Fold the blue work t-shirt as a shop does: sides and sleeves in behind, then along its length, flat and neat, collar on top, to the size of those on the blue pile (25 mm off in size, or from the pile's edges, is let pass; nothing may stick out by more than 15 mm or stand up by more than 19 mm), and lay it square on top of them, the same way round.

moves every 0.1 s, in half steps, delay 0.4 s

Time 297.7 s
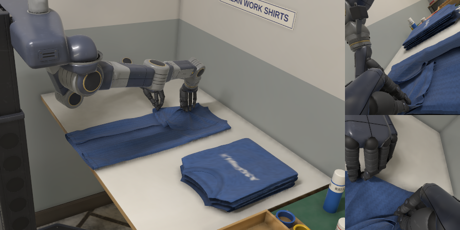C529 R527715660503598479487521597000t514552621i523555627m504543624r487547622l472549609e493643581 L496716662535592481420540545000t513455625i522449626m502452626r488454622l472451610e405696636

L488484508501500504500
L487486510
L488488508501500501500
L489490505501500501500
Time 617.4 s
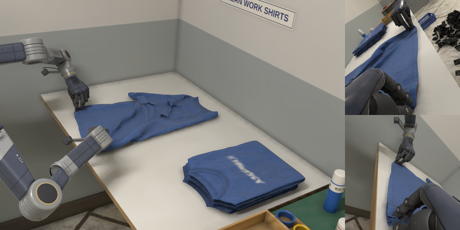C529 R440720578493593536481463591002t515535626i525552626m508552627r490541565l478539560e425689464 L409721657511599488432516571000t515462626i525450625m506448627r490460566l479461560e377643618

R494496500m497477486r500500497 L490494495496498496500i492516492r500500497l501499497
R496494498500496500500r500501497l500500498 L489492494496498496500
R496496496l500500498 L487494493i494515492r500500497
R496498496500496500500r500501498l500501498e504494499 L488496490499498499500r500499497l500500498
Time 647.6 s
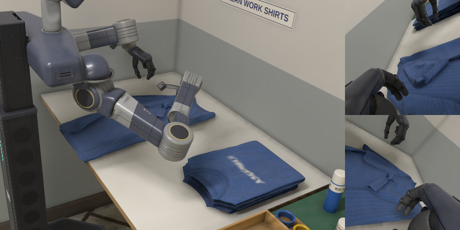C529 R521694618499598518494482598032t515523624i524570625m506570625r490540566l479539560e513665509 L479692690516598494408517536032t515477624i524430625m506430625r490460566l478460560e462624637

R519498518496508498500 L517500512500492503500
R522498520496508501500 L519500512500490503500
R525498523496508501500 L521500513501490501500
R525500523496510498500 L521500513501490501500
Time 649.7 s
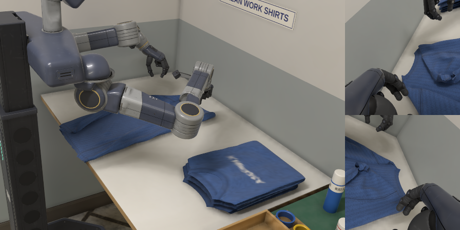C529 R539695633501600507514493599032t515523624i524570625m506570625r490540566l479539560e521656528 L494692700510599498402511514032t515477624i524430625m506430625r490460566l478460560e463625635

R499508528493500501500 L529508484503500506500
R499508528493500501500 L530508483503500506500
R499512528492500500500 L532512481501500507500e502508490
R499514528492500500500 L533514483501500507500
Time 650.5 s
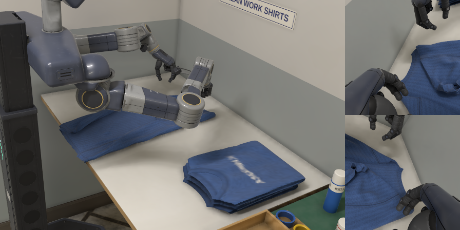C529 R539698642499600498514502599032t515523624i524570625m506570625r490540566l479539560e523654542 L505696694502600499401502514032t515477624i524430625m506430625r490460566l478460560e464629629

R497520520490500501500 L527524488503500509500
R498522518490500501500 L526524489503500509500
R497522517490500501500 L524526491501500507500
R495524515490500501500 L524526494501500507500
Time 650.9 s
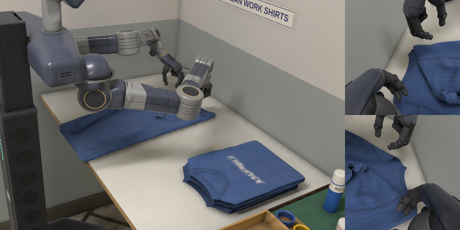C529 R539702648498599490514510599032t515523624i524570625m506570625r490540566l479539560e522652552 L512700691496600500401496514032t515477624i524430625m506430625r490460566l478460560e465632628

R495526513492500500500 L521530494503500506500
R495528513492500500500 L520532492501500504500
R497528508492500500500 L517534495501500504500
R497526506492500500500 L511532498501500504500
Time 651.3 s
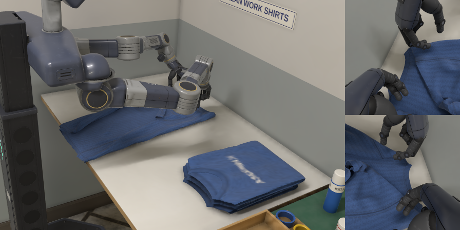C529 R539707653497598482514518597032t515523624i524570625m506570625r490540566l479539560e520652561 L519706689490599501402490514032t515477624i524430625m506430625r490460566l478460560e465637628

R497524503493500501500 L504530499501500504500e498514516
R497522500493500501500 L501528499
R497518500494500500500 L499524499
R497514500 L499520499
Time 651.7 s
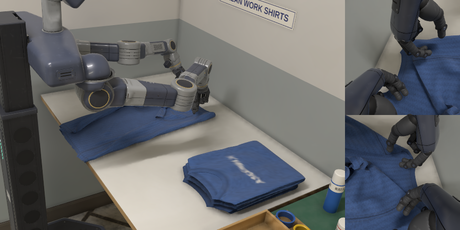C529 R538713655496597475513525596032t515523624i524570625m506570625r490540566l479539560e517654568 L523713688485599502402485514032t515477624i524430625m506430625r490460566l478460560e465643631

R497508500497500500500 L497510500
hold
Li500500501
Rm500500501
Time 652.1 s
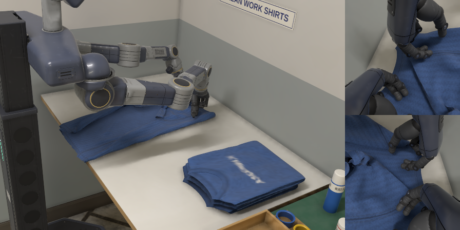C529 R538718655496595470513530594032t515523624i524570625m506570625r490540566l479539560e515655572 L524719688483598502403482514032t515477624i524430625m506430625r490460566l478460560e465646633

Lm500499501
R502502496
R503502492i499501500 Li500499500
R506502489
R507502487i499502501
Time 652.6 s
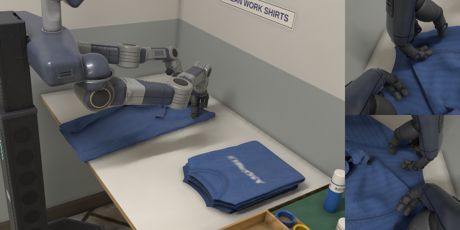C529 R538719656496595469513531594031t515523624i524569625m506570625r490540566l479539560e514655574 L524720688483599502402483514031t515477624i524431625m506430625r490460566l478460560e465647633

R507500487 Li500499500
R506500489
R506502489i500501500
R507502487m501501500
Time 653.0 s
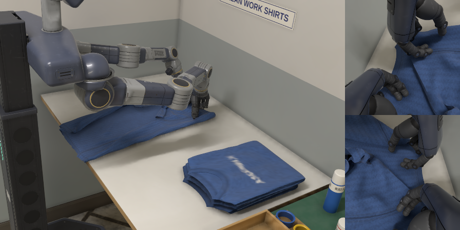C529 R539719655496595469513531594031t515523624i523569625m506569625r490540566l479539560e514656573 L524720688483599502402483514031t515477624i524431625m506430625r490460566l478460560e465647633

R507502487
R507502487i501500500
R507502487 Li501499501
R507502487m499500500
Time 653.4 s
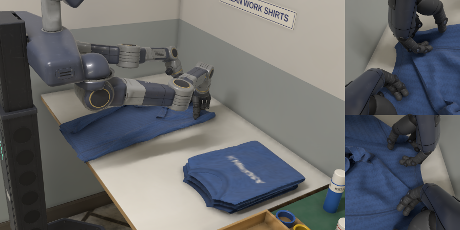C529 R540719653496595470513531594032t515524624i523571626m506570626r490540566l479539560e515656571 L524720688483599502402483514031t515477624i524430625m506430625r490460566l478460560e465647633

R506502486
R506502486i499499500 Li500499500
R507502487m500499500e502496496
R507502487i499498500e502498496 Lm500500499
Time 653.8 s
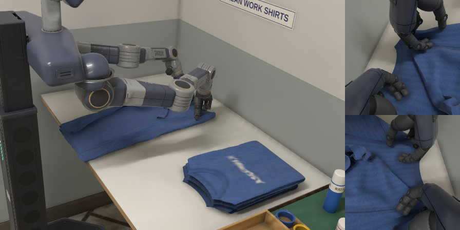C529 R542719651496595470513531594032t515524624i524571626m507571625r490540566l479539560e516656570 L524720688483599502402483514031t515477624i524430626m506430625r490460566l478460560e465647633

R507502487e502498496 Li499498500
R506502489
hold
L497502500
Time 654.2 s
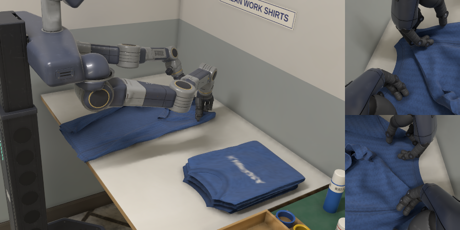C529 R543719649496595470513531594032t515524624i524570625m506570625r490540566l479539560e516656568 L524720688483599502402483514031t515477624i524430625m506430625r490460566l478460560e465647633

Lm500500501
hold
Lt500503500i500495500m500496500
Ri499500500 L496494501t500507500i500489500m500491500
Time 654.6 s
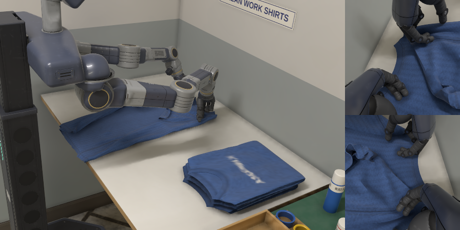C529 R544719648496595469513531594031t515524624i524569625m506570625r490540566l479539560e517655567 L525720688483599502402483514031t515477624i523430625m506430625r490460566l478460560e465647633

Rm499501500 L496482501t500507500i500488500m500490500
L496472498501502501500i500491500m500494500
Ri500501500 L494468497i500499500m500499500
L494468497500504500500i500503500
L496470496i500504500
Ri500501500m501501500 L496474496500504500500m500501500
L493478493e501486501
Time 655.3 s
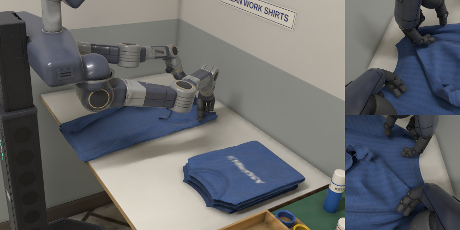C529 R545719648495595469513531594030t515524624i523569625m506569625r490540566l479539560e517655567 L524717688483598503403482515048t515483624i523418625m506421625r490460566l478460560e465645632

L489482488500504500500i500501500e500482494
Ri501501501m500502501 L485484481500504500500
L481486474500504500500
Ri501502501 L477486467500506500500
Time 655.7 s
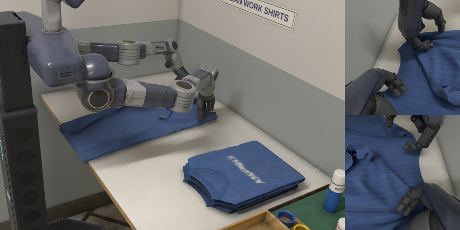C529 R545719648496595469513531594031t515524624i523569625m506570625r490540566l479539560e517655567 L523711687483598503403482517047t515484624i524422625m506422625r490460566l478460560e465642631

Ri500502500 L474488461500506500500
L472488458499504501500
L472490455499504501500
L472492455500506500500
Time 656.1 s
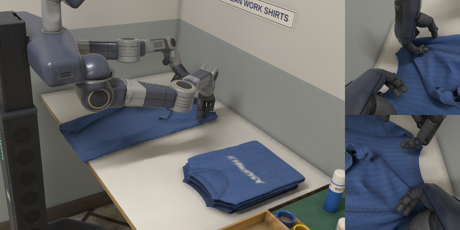C529 R545719648496595469513531594031t515524624i524569626m506570625r490540566l479539560e517655567 L521708684483598504404483520047t515484624i523422625m506422625r490460566l478460560e465639626

Rm500501500 L474494455500506500500e491486462
L477496455500506500500e490486463
L479500457500504503500e491496467
L483504458500502503500e490500466
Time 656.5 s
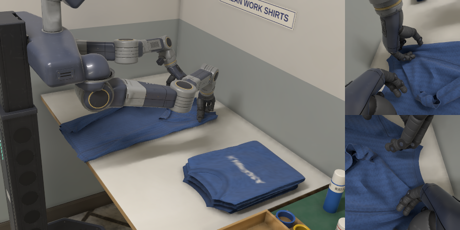C529 R545719648496595469513531594032t515524624i524570625m506570625r490540566l479539560e517655567 L515705675483598504404483524047t515484624i523422625m506422625r490460566l478460560e464636616

L487506457500502503500e490500469
L487510454
L489512456501502501500
Rm500500501 L490514460501504501500
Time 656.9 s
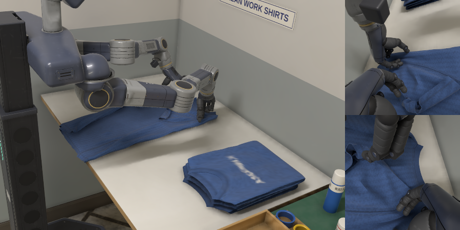C529 R545719648496595469513531594032t515524624i524570625m506570625r490540566l479539560e517655567 L510705665483598505406482528047t515484624i523422625m506422625r490460566l478460560e462634607

L493516466500502503500
L495518472500502503500
L496520479
L496520484501500501500
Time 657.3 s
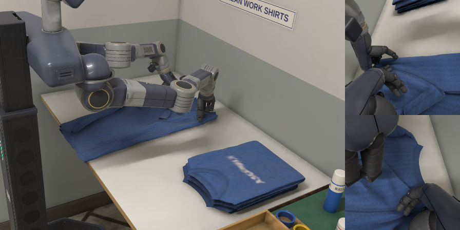C529 R545719648496595469513531594032t515524624i524570625m506570625r490540566l479539560e517655567 L508707655482598506406481529047t515484624i523422625m506422625r490460566l478460560e459634598

L498520489500500503500
L497524491e501508501
L499524496501500501500e501508501
L500522497
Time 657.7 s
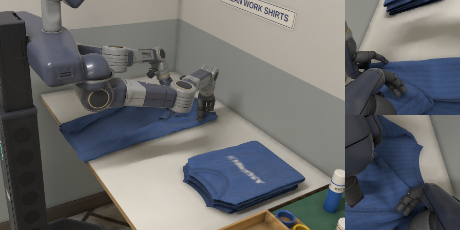C529 R545719648496595469513531594031t515524624i524570625m506570626r490540566l479539560e517655567 L507711649480598506407479530047t515484624i523422625m506422625r490460566l478460560e457636593

L500514497
Rm501501500
L497500500
hold
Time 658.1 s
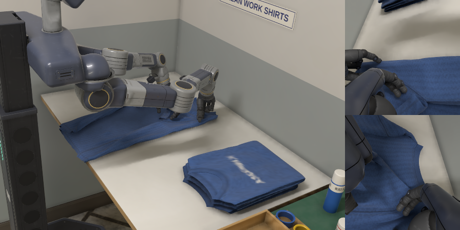C529 R545719648496595469513531594031t515524624i524570625m506570626r490540566l479539560e517655567 L507716647479597507407478530047t515484624i523422625m506422625r490460566l478460560e457638593

Rm500501500
L496498501
L487498504
Ri500502501 L481498507
Rm499501500 L480500505
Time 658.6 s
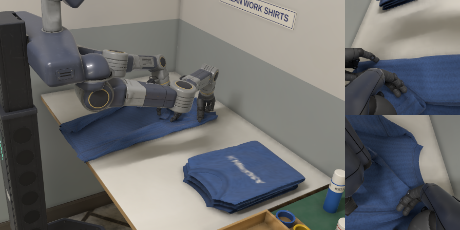C529 R545719648496595469513531594031t515524624i524570625m507570625r490540566l479539560e517655567 L507718647479597507407477530047t515484624i523422625m506422625r490460566l478460560e457639592

L480500505
L479498506500500503500
Rm500501500 L479498506
L479500506
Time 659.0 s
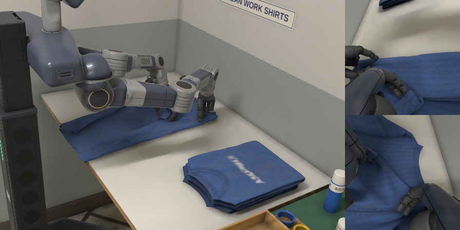C529 R545719648496595469513531594031t515524624i524570626m507570625r490540566l479539560e517655567 L505718648479597507407477530047t515484624i523422625m506422625r490460566l478460560e457639592

L479500506
Ri500502500 L480500508
L481498507e503494506
L479498506
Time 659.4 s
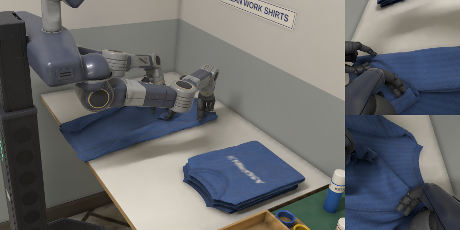C529 R545719648496595469513531594031t515524624i524570626m506570625r490540566l479539560e517655567 L500718649478597507408476530047t515484624i523422625m506422625r490460566l478460560e456639592

L479500506501500501500
Rm501501501 L479500506
L480500505
L480500505
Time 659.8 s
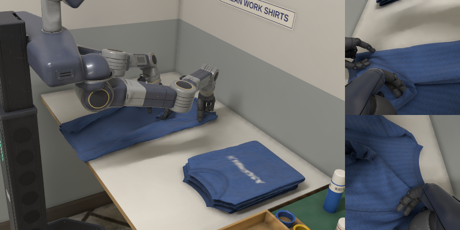C529 R545719648496595469513531594031t515524624i524570625m506570625r490540566l479539560e517655567 L496718650478597507408476530047t515484624i523422625m506422625r490460566l478460560e456638592

L479500506
L479500506
L479500506
Rm500500501 L479500506
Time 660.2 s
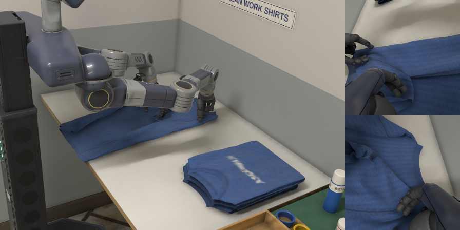C529 R545719648496595469513531594032t515524624i524570625m507570625r490540566l479539560e517655567 L492718652477597508408476530047t515484624i523422625m506422625r490460566l478460560e456638591

L481502507
Rm499500500 L481502507e504496507
L479502506
L479500506
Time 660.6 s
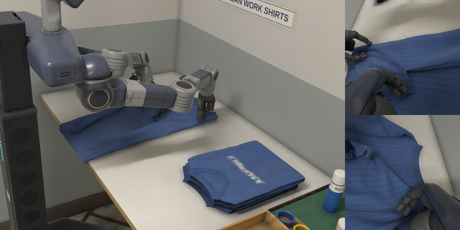C529 R545719648496595469513531594032t515524624i524570625m507570625r490540566l479539560e517655567 L488718653477597508408476530047t515484624i523422625m506422625r490460566l478460560e456638591

Rm500501500 L480496505
L487484504499502499500
L494474503497504497500
L496468504
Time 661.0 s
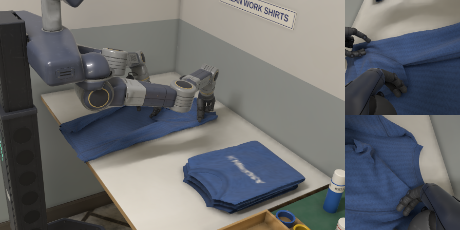C529 R545719648496595469513531594031t515524624i524570625m506570625r490540566l479539560e517655567 L484719654477597508408476530047t515484624i523422625m506422625r490460566l478460560e457638592

L494466503499504496500
L496468504499506496500e501478507
L497470508499508496500
L502472514499508496500
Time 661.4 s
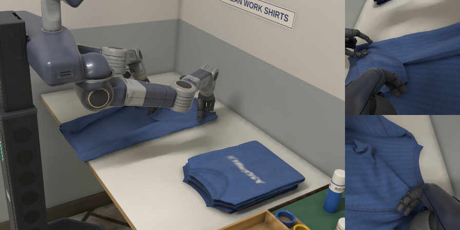C529 R545719648496595469513531594031t515524624i524570625m506570625r490540566l479539560e517655567 L482715655478597507408477532047t515484624i523422625m506422625r490460566l478460560e457637592

Ri501502500 L509472522497508497500
Rm501501500 L515476527497510497500
L520480530499510496500
L522484532497508494500
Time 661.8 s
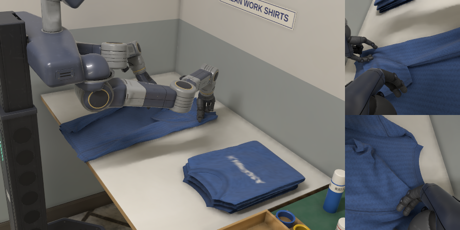C529 R545719648496595469513531594031t515524624i524570625m506570625r490540566l479539560e517655567 L481708656482598507409480536047t515484624i523422625m506422625r490460566l478460560e457632594

L522488532499508496500e514492544
L522490529499506496500e513496543
L516494520499504499500e509500530
Ri500501501m499501501 L507498510e505504517
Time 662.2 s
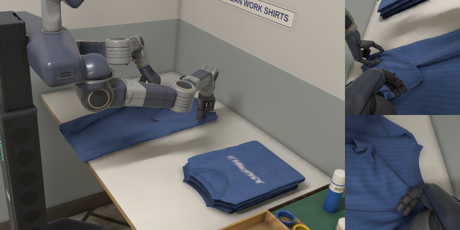C529 R545719648496595469513531594031t515524624i524570625m507570625r490540566l479539560e517655567 L485703663485599507411483543047t515484624i523422625m506422625r490460566l478460560e460631600

hold
Ri499502501
R497502497
hold
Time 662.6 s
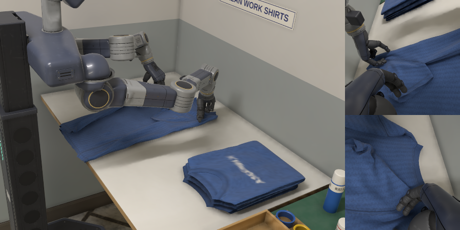C529 R545719648496595469513531594031t515524624i524570625m507570625r490540566l479539560e517655567 L490702668487599506413485547047t515484624i523422625m506422625r490460566l478460560e462630608

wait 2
L500500500
hold
Rm501501500 L499500499
Ri501502500
hold
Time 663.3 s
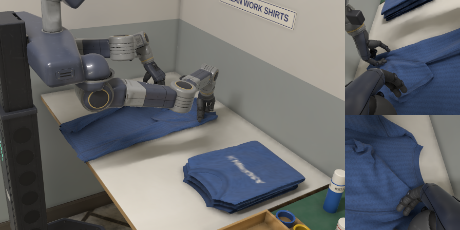C529 R545719648496595469513531594031t515524624i523570626m506570626r490540566l479539560e517655567 L490702668487599507413485547047t515484624i523422625m506422625r490460566l478460560e462630608

L507500499500502500500
L514500498500504500500
Rm500501500 L521502496500506500500
L526502498500506500500
L527504497501508501500
L528504495501508501500
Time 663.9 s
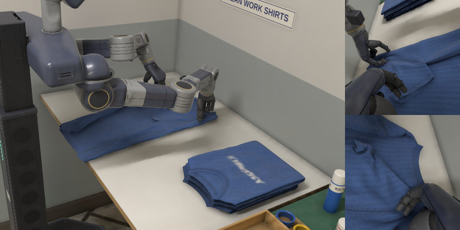C529 R545719648496595469513531594032t515524624i524570625m507570625r490540566l479539560e517655567 L491702668487599507413485547047t515484624i523422625m506422625r490460566l478460560e462630608

Ri500502500 L531508495501508499500
L531510495501508499500
L530512494501510501500
Ri499501501m499501501 L527512494501510501500
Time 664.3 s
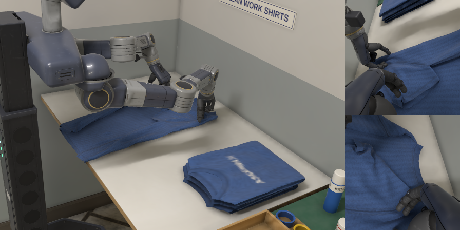C529 R545719648496595469513531594032t515524624i524570625m507570625r490540566l479539560e517655567 L496703667486599508416485551047t515484624i523422625m506422625r490460566l478460560e463632609

Rt500502500m499500500 L527514494501508501500
Rt500506499i499498500m500497499r500500498l500500498 L527516494501508501500e505512517
Rt501510498i500496499m500495499r500500497 L526518492501510501500e504508516
Rt500506499i500497499m500497499l501500497 L524522491501510501500
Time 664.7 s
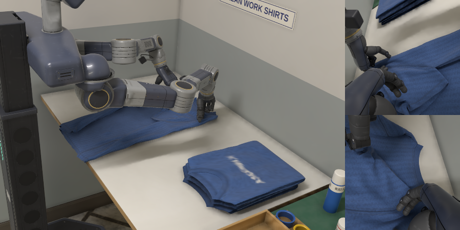C529 R545719648496595469513531594032t515524624i524570625m507570625r490540566l479539560e517655567 L503705666486599509419483557047t515484624i523422625m506422625r490460566l478460560e463635611

Rt500502500i500499500m500499500r500500497l501500497 L519526493503508503500
Rt500498501r500500497 L513526496504506502500
Rt500497501 L507524499503504500500
Rm500500501r500501499l500501499 L503524500501502501500
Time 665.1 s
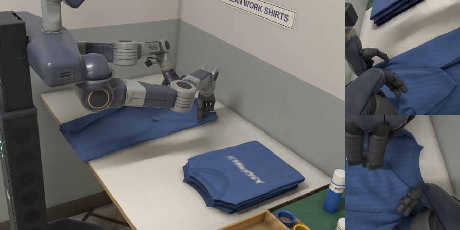C529 R545719648496595469513531594024t515529623i523568625m506568624r490540565l479539558e517655567 L510708665485598511424482562047t515484624i523422625m506422625r490460566l478460560e464637614

Rr500501500l500501500 L499522501
Rr500501501l500500501 L497520500501500501500
Rr500500502l500499502 L494512505
L491504511
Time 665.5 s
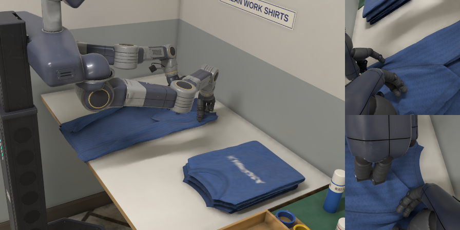C529 R545720648496595469513531594022t515530624i523567625m506566624r490540561l479539556e517655567 L513714664484598514427479565047t515484624i523422625m506422625r490460566l478460560e465641615

Rt500499500r500500502l500500502 L490498512
L490498512
L490498512
L490500512501500501500
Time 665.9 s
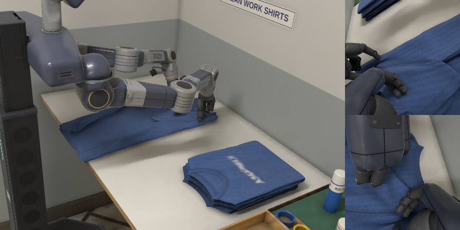C529 R545720648496595469513531594023t515529624i523567625m506566625r490541562l479540556e517655567 L513719665483597515428477565047t515484624i523422625m506422625r490460566l478460560e465644616

L488500511
Rr500500501 L488498511e501498510
L490498512e501494513
L493498513
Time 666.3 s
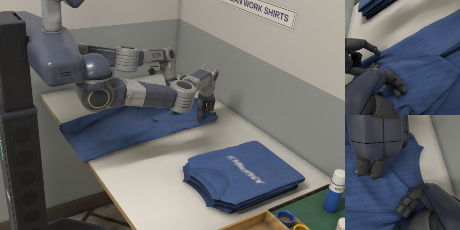C529 R545720648496595469513531594024t515528624i523567625m506566625r490541564l479540558e517655567 L511719668483597515428477565047t515484624i523422625m506422625r490460566l478460560e465644618

L490500512501500501500
L488500511
L490498512
L490500512503500500500
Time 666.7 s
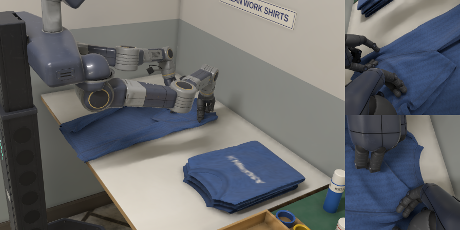C529 R545719648495595469513531594024t515528624i523567625m506566625r490541565l479540558e517655567 L509718671482597515428477565047t515484624i523422625m506422625r490460566l478460560e465644619

L490500512
L491500511501500501500
L491500514
L490500512501500501500
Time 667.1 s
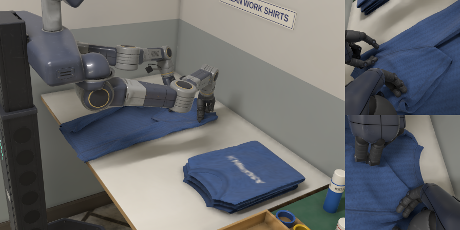C529 R545720648496595469513531594024t515528624i523567625m506566625r490541565l479540558e517655567 L507718673482597516428476565047t515484624i523422625m506422625r490460566l478460560e465644621

L490500512
L490500512503500503500
L490500512
L490500512
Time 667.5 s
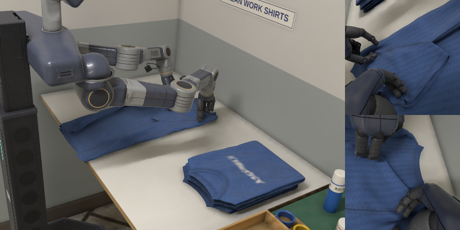C529 R545719648496595469513531594024t515528624i523567625m506566625r490541565l479540558e517655567 L506719676481597517428474565047t515484624i524422625m506422625r490460566l478460560e465644622

L490500512501500501500
L490500512
L491500511501500501500m500501501
L491500511501500501500
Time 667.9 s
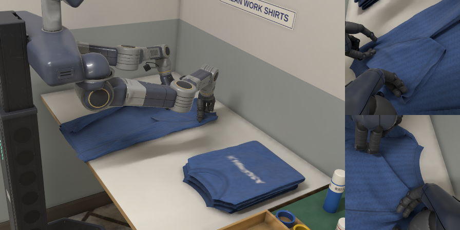C529 R545720648496595469513531594024t515528624i523567625m506566625r490541565l479540558e517655567 L504719679480596518429473565047t515484624i524422625m506422625r490460566l478460560e465645623

Re498502504 L493490510e500490511
L494476505499500499500i501501501
L496464501496500496500
L494460503495500494500i500501500m500499499
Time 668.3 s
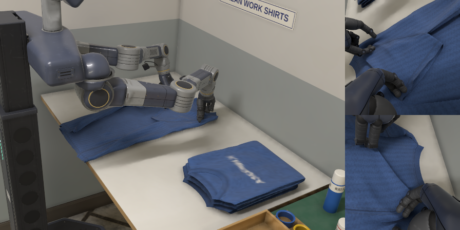C529 R545720648496595469513531594024t515528624i523567625m506566625r490541565l479540558e517655567 L502719681479596519429472564047t515484624i524422625m506422625r490460566l478460560e465645625

L490462504493498493500i499500499
L484464507492498488500
L477464511490496487500i500499500
L468466513490496490500
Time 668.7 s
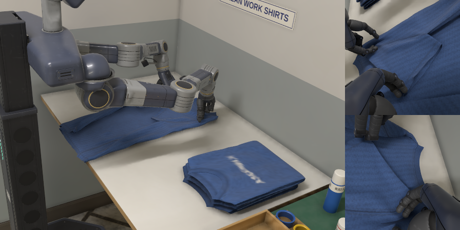C529 R545719648496595469513531594024t515528624i523567625m506566625r490541565l479540558e517655567 L501714683480596518429473565046t515484624i524422626m506423626r490460566l478460560e466642626

L460470519490496490500e496472525
L455474523490496490500
L453478523490496490500
L451482521492496491500
